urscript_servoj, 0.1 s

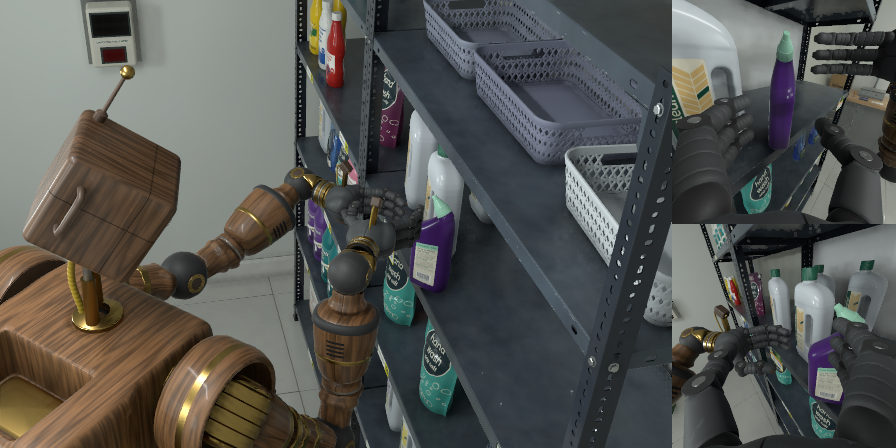R joints 37 6 134 16 -84 92, 624 -199 189, 97 22 -7, 22 -98 -1, 109, tips 0 -65 145, 23 62 147, 0 62 147, -23 62 147. L joints 66 -15 42 -99 84 -161, 706 -159 115, -9 -100 0, -100 9 0, 73, tips 0 46 145, 23 -44 146, 0 -44 146, -23 -44 146. Torso joints 848. Camera -640 -839 1094, 72 43 -55, 53 -85 3
servoj([0.6470, 0.0991, 2.3360, 0.2867, -1.4678, 1.6092]) # right
rq_move(35) # right
set_thumb([0.000, -0.065, 0.145]) # right
set_index([0.023, 0.062, 0.147]) # right
set_middle([0.000, 0.062, 0.147]) # right
set_ring([-0.023, 0.062, 0.147]) # right
servoj([1.1603, -0.2626, 0.7413, -1.7202, 1.4593, -2.8013]) # left
rq_move(108) # left
set_thumb([0.000, 0.046, 0.145]) # left
set_index([0.023, -0.044, 0.146]) # left
set_middle([0.000, -0.044, 0.146]) # left
set_ring([-0.023, -0.044, 0.146]) # left
set_torso([0.848])

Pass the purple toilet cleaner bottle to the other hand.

servoj([0.7587, -0.0145, 2.2971, 0.2758, -1.5258, 1.5430]) # right
set_thumb([0.000, -0.065, 0.146]) # right
set_index([0.023, 0.063, 0.147]) # right
set_middle([0.000, 0.063, 0.147]) # right
servoj([1.1665, -0.2828, 0.7275, -1.7335, 1.4418, -2.8066]) # left
rq_move(107) # left
set_index([0.023, -0.044, 0.147]) # left
set_middle([0.000, -0.044, 0.147]) # left
set_ring([-0.023, -0.044, 0.147]) # left
